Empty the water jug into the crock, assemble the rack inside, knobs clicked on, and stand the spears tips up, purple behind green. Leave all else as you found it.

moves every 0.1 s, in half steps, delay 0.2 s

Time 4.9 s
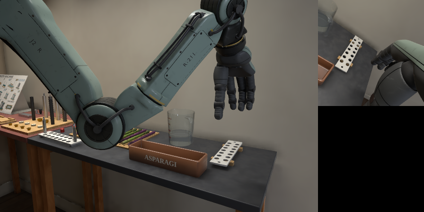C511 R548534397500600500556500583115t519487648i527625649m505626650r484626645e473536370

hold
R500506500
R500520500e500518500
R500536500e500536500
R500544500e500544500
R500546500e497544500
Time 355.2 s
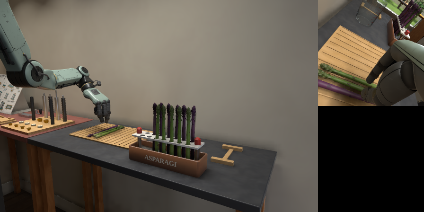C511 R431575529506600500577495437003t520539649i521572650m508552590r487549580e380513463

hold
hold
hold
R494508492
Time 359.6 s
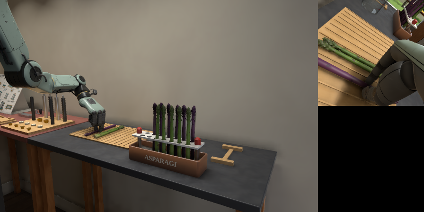C511 R424586527503600499578497438000t519542649i522569650m508552580r487549571e378514461

Rt501505499i501494499m500500508r500500507
Rt501507498i501493498m500501501r500501501
Ri501493498m500500496r500500496
Rm500500496r500500497
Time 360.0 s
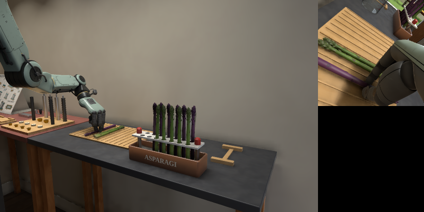C511 R424586527503600499578497438000t519543649i522568650m508552587r487549577e378514461

Rm500500496r500500497
Rm500500496r500501497
R502504499
R502500499m500501498r500501498
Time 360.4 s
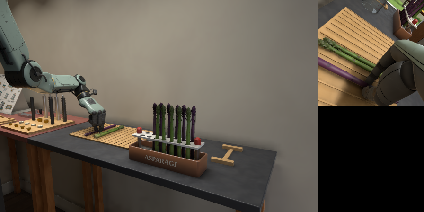C511 R424586527503600499578497438000t519543648i522568650m508552581r487549572e378514461

R502494499
R502484499m500501498r500501498
R500476500
R500472500
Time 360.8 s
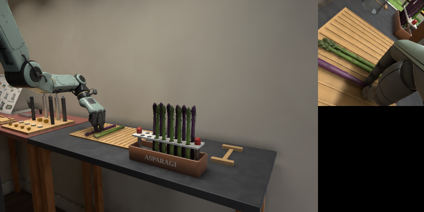C511 R424584527502600498578497438000t519543648i522568650m508553578r487550570e378514460

R499474498
R500486500
R500496500
hold
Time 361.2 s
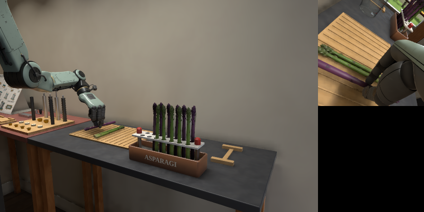C511 R424579527503600499578497438000t519543648i522568650m508553578r487551569e377514460

R500500500
R500500500500498500500
R502492499498496497500
R504484495494494492500
R508478491490488487500
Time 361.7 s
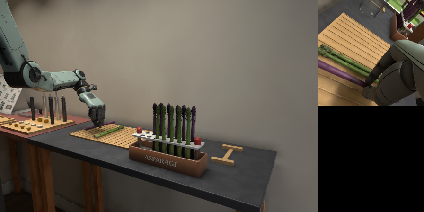C511 R424579527503600498579497439000t519543648i522568650m508553578r487551569e377514460

R515476486487484482500
R520476480482480479500
R525476476480478477500
R531478472482478476500
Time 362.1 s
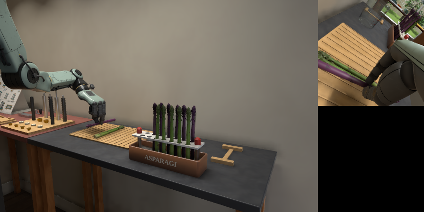C511 R427574524514599491584483448000t519543648i522568650m508553578r487551569e375516457

R533480468481478474500
R536482465479478476500
R538482464479480476500
R538484461481480474500
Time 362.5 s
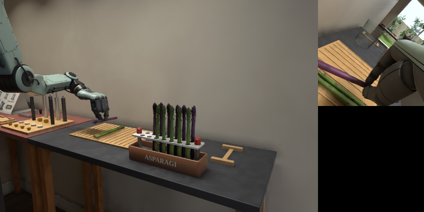C511 R435569517534592480586461467000t519543648i522568650m508553578r487551569e374518449

R538486461481478474500
R540486460479478476500
R542486459479478476500
R540486457480478477500
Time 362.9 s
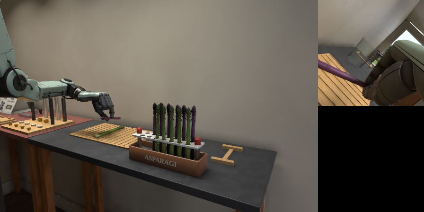C511 R445564509553581474581443488000t519543648i522568650m508553578r487551569e372521439

R540486457482478476500
R540488457481478474500
R542488456479478476500
R540486457479478476500
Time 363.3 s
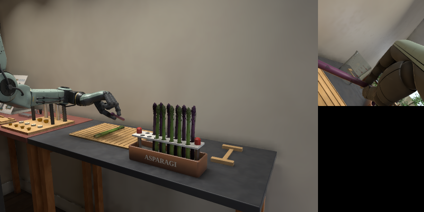C511 R455561499570566473570429510000t519543648i522568650m508553578r487551569e370523426

R539484456481478474500
R539484456479478476500
R536484455479478476500
R535482456479478476500
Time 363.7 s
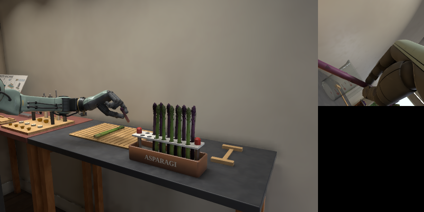C511 R464556490585547476553422533000t519543648i522568650m508553578r487551569e366523414

R535482456479480478500
R530484460480482480500
R524484465481484482500
R522482469484486485500
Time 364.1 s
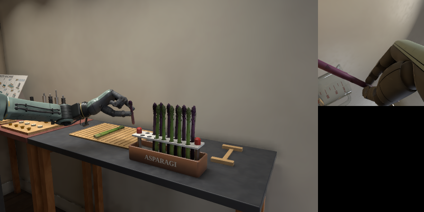C511 R472552481594529483534422553000t519543648i522568650m508553578r487551569e359522408

R520482473483488488500
R518482474483488488500
R516482475483488488500
R515482476484490489500
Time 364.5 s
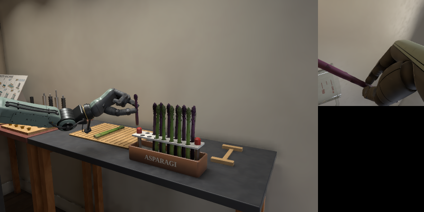C511 R477547475598517490519428566000t519543648i522568650m508553578r487551569e354521408

R513482478484490489500
R512482479483490490500
R512482479484492492500
R512480479484492492500
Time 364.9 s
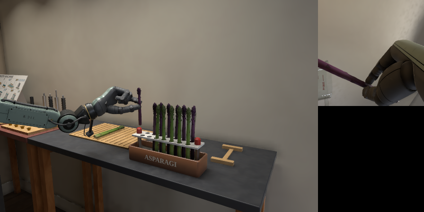C511 R480543470600508497508435576000t519543648i522568650m508553578r487551569e350521411

R512482479481490492500
R512482479481490492500t501506499i501493498
R513482478482490493500
R513482478480488493500
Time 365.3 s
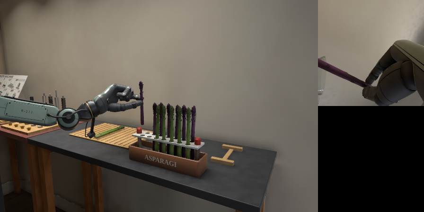C511 R483539465600502503498446584000t519543648i522568650m508553578r487551569e349521415

R512484476478488494500
R512486473476488495500
R513490470472484496500
R513496470469484496500
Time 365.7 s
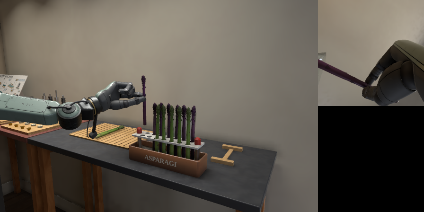C511 R485535461599498512488460591000t519543649i522568650m508553577r487551569e350521419

R514504475473486498500
R510506483479488498500
R506506488484492499500
R502506493490496500500
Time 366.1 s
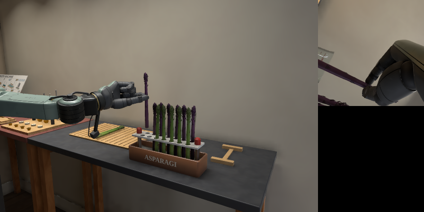C511 R488535455597499524476480595000t519543649i522568650m508553577r487551569e357522421

R502502499496498501500
hold
hold
hold
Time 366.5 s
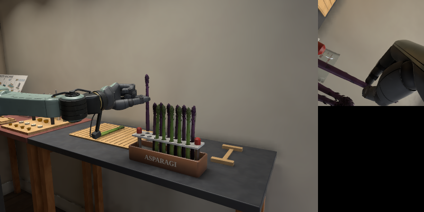C511 R488536454596500527473487595000t519543649i522568650m508553577r487551569e358523421

R499502498
R499508498
R499516498
R500518500
R500512500
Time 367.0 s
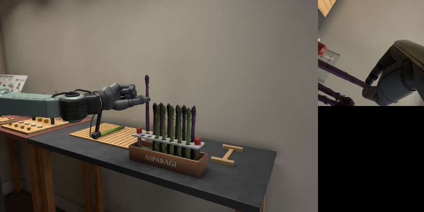C511 R488537454596500527473487595000t519543649i522568650m508553577r487551569e358523421

hold
hold
R500514500
R500530500
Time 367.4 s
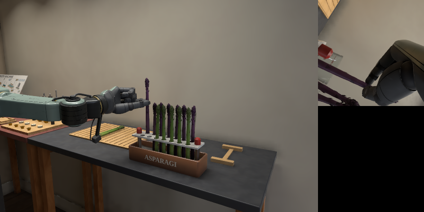C511 R488539454596500527473487595000t519543649i522568650m508553577r487551569e358523421

R500544500
R500554500
R500554500
R500546500
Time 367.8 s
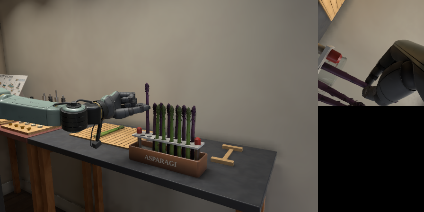C511 R488546454596500527473486595000t519543649i522568650m508553577r487551569e361523421

R500538500
R498532501
R498524501
R500518500
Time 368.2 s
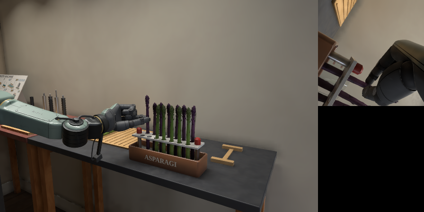C511 R488556454596500527473486595000t519543649i522568650m508553577r487551569e364523420

R500510500
hold
R500500500
hold
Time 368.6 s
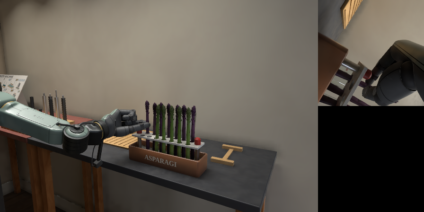C511 R488560454596500527473486595000t519543649i522568650m508553577r487551569e365523420

Rt501505498i501495498
Rt500502500i500498500
Rt500499500i500501500
hold
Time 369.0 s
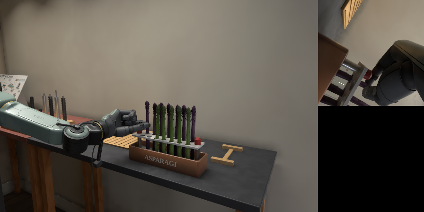C511 R488560454596500527473486595000t519543649i522568650m508553577r487551569e365523420

Rt500499500i500501500
Rt500499500i500501500
Rt500497500i499503500
Rt500494500i499506500m500500502r500499503
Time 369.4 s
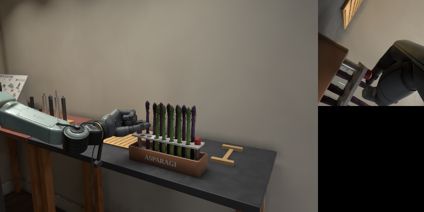C511 R488560454596500527473486595001t518541649i522570651m508553577r487551569e365523420

Rt501496500m500501505r500499506
Rm500500506r500499507
Rm499500505r500499506
Rr500499504
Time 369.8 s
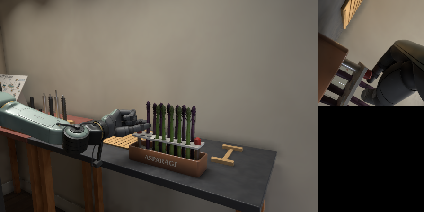C511 R488560454596500527473486595009t519536649i521575651m508554581r487550573e365523420

Rm500500503r500499503
hold
R496500498m500500503
R482500493
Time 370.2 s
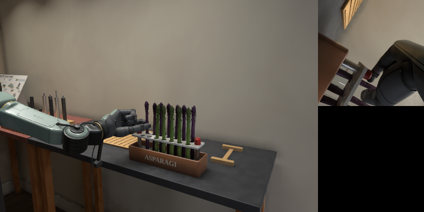C511 R488560454596500527473486595009t519536649i521576651m508553586r487548579e365523420

R466500491t500503500i500497500m500499503
R456498491498498501500t501504499i501495499m500499502
R451496492496496505500t501508498i501492498m500499498r500501497
R453492500490492513500t500501500i500498500m500500501r500500501
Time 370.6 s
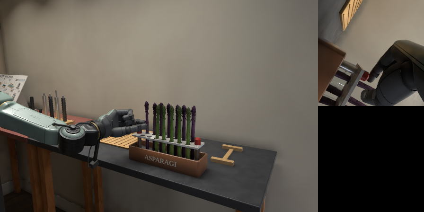C511 R483560453596501527473487595006t519538649i521574651m508553589r487548579e359523421

R458490511484488519500i500502501m500500501r500500501
R461492524484486525500t499498501
R461496534480486527500
R466498541480486527500
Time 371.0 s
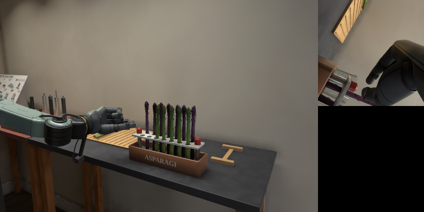C511 R473558454593514534467492594002t520540649i521571650m508552590r487548580e350521424

R470500547480484527500
R474502555482484529500
R474504559482484529500
R477506562482482529500
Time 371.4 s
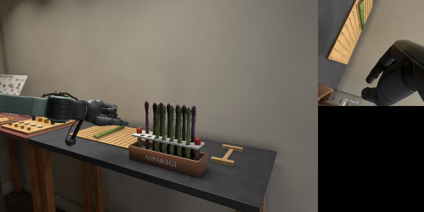C511 R465559464584539539458498591003t519540649i522572651m508552590r487548580e348521421

R478506564482482529500
R478508567480484527500
R477508570480484527500
R478508571482484529500
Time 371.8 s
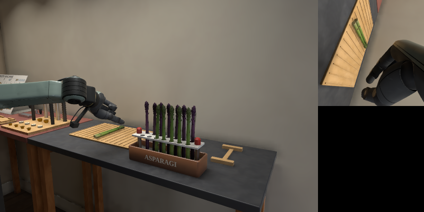C511 R459562478568561540448502585003t519540649i522572651m508552590r487548580e355522417

R479508573482484529500
R478510574480484530500
R478510574479486528500
R478512571479486528500
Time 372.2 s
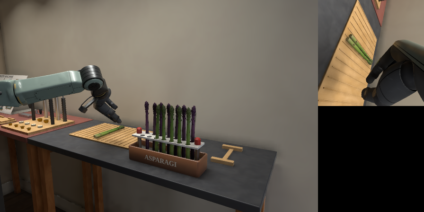C511 R453565493550579536439503579003t519540649i522572651m508552590r487548580e370523420

R478512571480486530500
R479514568479486528500
R479516566479486528500
R481520562479486528500
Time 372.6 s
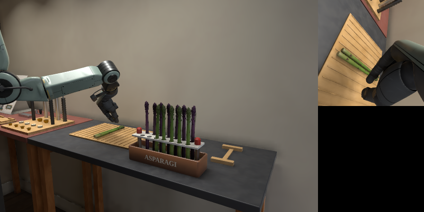C511 R448568509528593525431502572003t519540649i522572651m508552590r487548580e386521431

R484522555480486527500
R485522544482490523500
R491520532484492519500
R494516519488494514500
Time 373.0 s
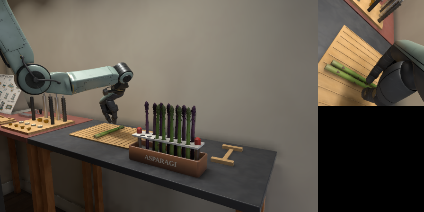C511 R443573521507599510424499565003t519540649i522572651m508552590r487548580e400514446

R496512511492496509500
hold
hold
hold
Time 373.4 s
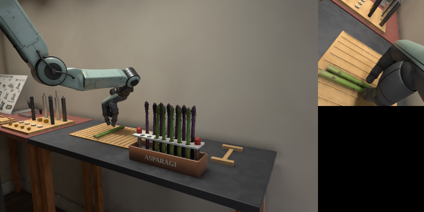C511 R441577525497600501421497562003t519540649i522572651m508552590r487548580e406510452

R500500500
R501502502
R508512507
R513522510501500502500
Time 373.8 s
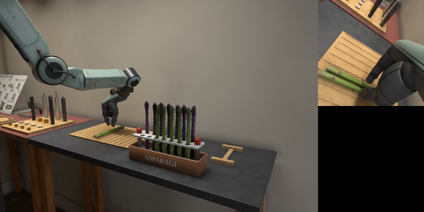C511 R441577525497600502421497562003t519540649i522572651m508552590r487548580e406510452

R514526509
R509526506500500500500
R504518502
R500508503
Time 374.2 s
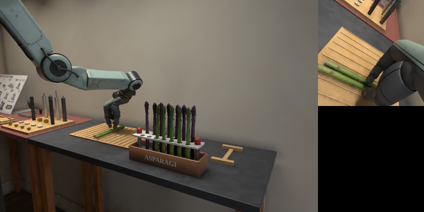C511 R443582526496600502421496562003t519540649i522572651m508552590r487548580e410507455

R495504504
R492504503
R492508503
R494508502
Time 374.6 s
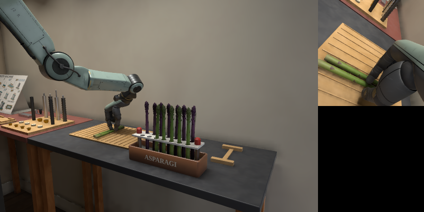C511 R443584527497600502421496561003t519540649i522572651m508552590r487548580e410507456

R502504499
R508502494
R503500498
R497500502
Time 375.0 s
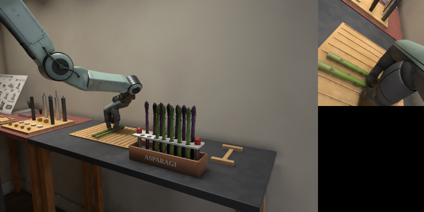C511 R443585527497600502421496561003t519540649i522572651m508552590r487548580e410507456

R495504504
R498508501
R500506500
hold
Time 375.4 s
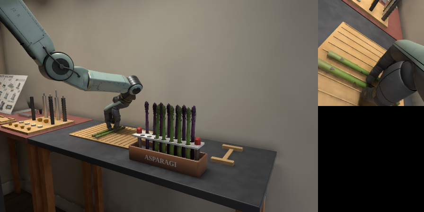C511 R443586527497600502421496562003t519540649i522572651m508552590r487548580e410507456

Rt500502500i500497500
Rt500505500i500494500
Ri501494500
Rt499506499i500498499
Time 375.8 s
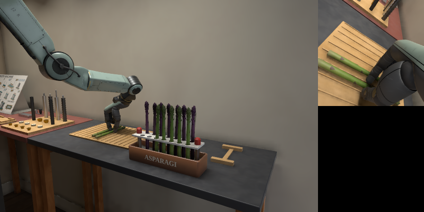C511 R443586527497600502421497562001t520541649i521571651m508552590r487548580e410507456

Rt500502499i501495499
Rt500505498i501492497m500500499r500500499
Rt501507498i502489497m500499496r500500496
R499502498
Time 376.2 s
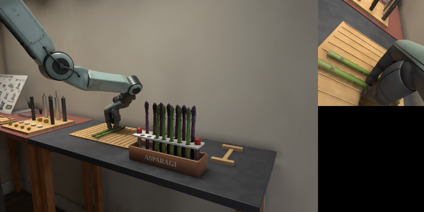C511 R443586527497600502421497562000t520543649i522569651m508552590r487548580e410507456

R500498497m500500496r500500496
R502492496m500500496r500500497
R506488495m500500496r500500497
R512492493i501492498m500500496r500500497
